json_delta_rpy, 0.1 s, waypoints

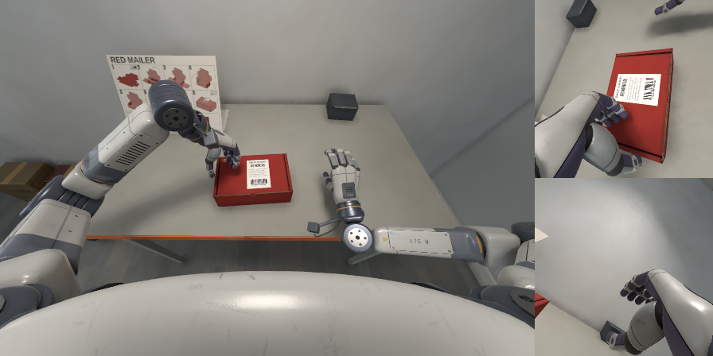R 464 -186 915, 91 7 -40, 40 4 91, 60, tips 15 9 124, 21 84 126, 4 84 125, -13 85 122, -28 87 110. L 439 130 926, -23 16 -96, -67 69 27, 60, tips 15 -9 124, 21 -84 126, 4 -85 126, -13 -85 122, -27 -86 109. Base. Head 0 56. Camera 121 1 1346, 56 0 -83, 0 -100 0

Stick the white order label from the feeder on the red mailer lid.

{"right": {"position": {"x": -0.9, "y": -0.2, "z": -1.2}, "rotation": {"roll": 0.1, "pitch": 0.5, "yaw": -0.4}, "grip": 0.64, "thumb": {"thumb_x": 0.1, "thumb_y": -0.3, "thumb_z": 0.1}, "index": {"index_x": 0.0, "index_y": 0.2, "index_z": 0.0}, "middle": {"middle_x": 0.0, "middle_y": 0.2, "middle_z": 0.0}, "ring": {"ring_x": 0.0, "ring_y": 0.2, "ring_z": 0.0}}, "left": {"position": {"x": 12.5, "y": 78.1, "z": 5.7}, "rotation": {"roll": -0.4, "pitch": -0.2, "yaw": -0.3}, "thumb": {"thumb_x": 0.0, "thumb_y": 0.1, "thumb_z": 0.0}, "index": {"index_x": -0.6, "index_y": 0.2, "index_z": -0.6}, "middle": {"middle_x": 0.1, "middle_y": -0.5, "middle_z": 0.0}, "ring": {"ring_x": -0.1, "ring_y": 0.0, "ring_z": -0.9}}, "base": {"forward": 0.0, "left": -0.1, "turn_left": 0.0}, "head": {"pan": -1.0, "tilt": -0.1}}
